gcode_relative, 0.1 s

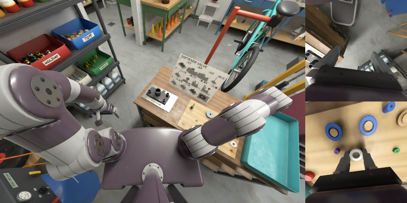R 198 -476 25, 0 1 -100, 56 83 0, 39. L 235 247 281, 0 0 -100, 0 100 0, 94. Base. Camera 6 -4 858, 48 -1 -88, -3 -100 0

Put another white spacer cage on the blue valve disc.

T1 G91 G1 X0.6 Y1.1 Z6.0 A0.0 B0.0 C0.0 S35.8
